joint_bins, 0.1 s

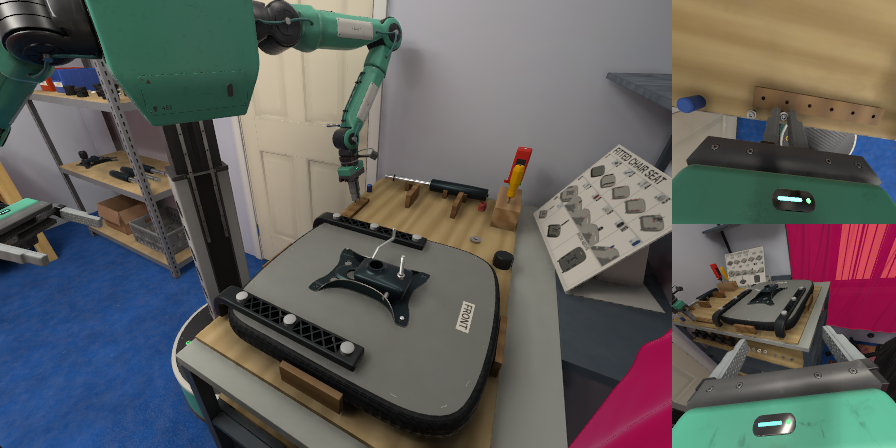R joints -56 30 27 129 -62 48 -89, 291 -316 229, 63 73 -26, 76 -65 -1, 110. L joints 12 90 -90 129 2 -43 112, 179 455 49, 19 8 -98, 40 -92 0, 12. Torso joints 806. Base. Camera 947 -195 523, -70 51 -51, 59 80 -1

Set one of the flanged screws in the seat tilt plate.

128 128 128 128 128 128 128 255 130 135 132 137 136 125 122 0 128 128 128 128
